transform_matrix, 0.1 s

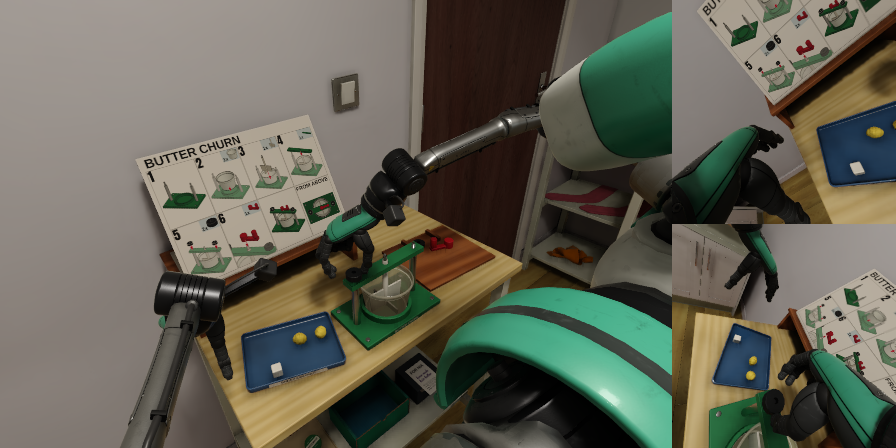R 482 83 148, 0 1 -100, 67 74 0, 45, tips 10 16 124, 24 76 125, 6 77 126, -10 40 66, -21 39 60. L 491 356 125, 0 0 -100, -100 -1 0, 96, tips 15 12 123, 21 -106 124, 4 -106 125, -13 -107 122, -28 -104 102. Base. Camera 16 407 601, 71 -47 -52, -59 -81 -8
right matrix: -0.742 0.671 -0.004 0.482 0.671 0.742 0.009 0.083 0.009 0.004 -1.000 0.148; gripper: 0.045; thumb: 0.010 0.016 0.124; index: 0.024 0.076 0.125; middle: 0.006 0.077 0.126; ring: -0.010 0.040 0.066; little: -0.021 0.039 0.060
left matrix: 0.007 -1.000 0.001 0.491 -1.000 -0.007 0.001 0.356 -0.001 -0.001 -1.000 0.125; gripper: 0.096; thumb: 0.015 0.012 0.123; index: 0.021 -0.106 0.124; middle: 0.004 -0.106 0.125; ring: -0.013 -0.107 0.122; little: -0.028 -0.104 0.102
base: 0.000 0.000 0.000

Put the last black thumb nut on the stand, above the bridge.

right matrix: -0.758 0.652 -0.009 0.468 0.652 0.758 0.009 0.078 0.012 0.001 -1.000 0.148; gripper: 0.046; thumb: 0.015 0.015 0.125; middle: 0.006 0.078 0.126
left matrix: 0.008 -1.000 0.001 0.491 -1.000 -0.008 -0.001 0.357 0.001 -0.001 -1.000 0.125
